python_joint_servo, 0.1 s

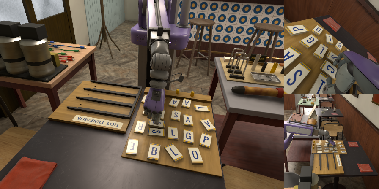R joints -17 76 39 -7 -50 16, 604 165 31, -18 -1 -98, 98 7 -18, 21, tips 16 20 106, 17 76 105, 6 36 87, -9 32 78, -18 32 70. Torso joints 619. Base. Camera 1177 249 545, -80 -21 -57, -28 96 3
arm.servo_j([-0.290, 1.318, 0.039, -0.128, -0.865, 0.281])
arm.gripper.move(0.021)
arm.move_thumb(0.016, 0.020, 0.106)
arm.move_index(0.017, 0.076, 0.105)
arm.move_middle(0.006, 0.036, 0.087)
arm.move_ring(-0.009, 0.032, 0.078)
arm.move_little(-0.018, 0.032, 0.070)
torso.move(0.619)
base.move(0.000, 0.000, 0.000)

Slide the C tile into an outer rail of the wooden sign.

arm.servo_j([-0.292, 1.316, 0.036, -0.129, -0.863, 0.284])
arm.move_index(0.016, 0.076, 0.105)
arm.move_middle(0.007, 0.036, 0.087)
